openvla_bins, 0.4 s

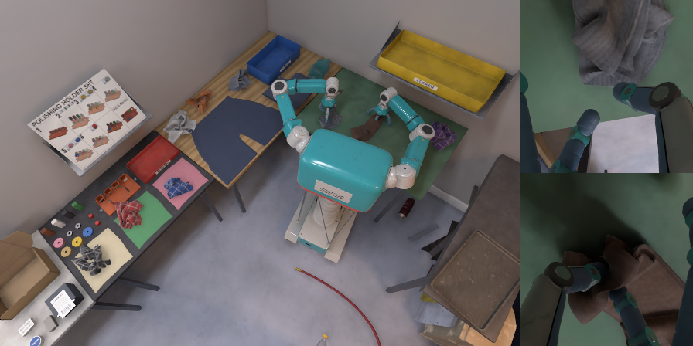R 747 -346 1809, 9 45 89, -65 71 -29, 1, tips 0 -8 122, 77 0 121, 0 6 121, -76 0 122. L 415 -389 1775, 7 44 89, 99 10 -13, 21, tips 0 17 123, 90 0 114, 0 -17 123, -94 0 110. Base. Camera 2350, -8 -45 -89

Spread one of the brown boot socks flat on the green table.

114 132 104 139 137 128 0 128 128 128 128 128 128 128 128 128 128 128 128 128 128 128 128 128 128 42 128 128 128 128 128 128 128 128 128 128 128 128 128 128 128
